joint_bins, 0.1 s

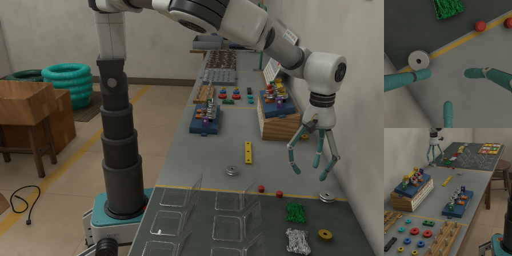R joints 93 64 -119 93 87 -60 -75, 561 -471 59, 5 0 -100, -27 96 -1, 59, tips 0 -36 200, 31 18 200, -31 18 200. Torso joints 395. Base. Camera 102 -1157 544, 15 89 -42, 99 -16 0

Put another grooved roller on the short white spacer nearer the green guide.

125 123 127 113 136 128 117 86 128 128 128 128 128 128 128 128 128 128 128 128 128
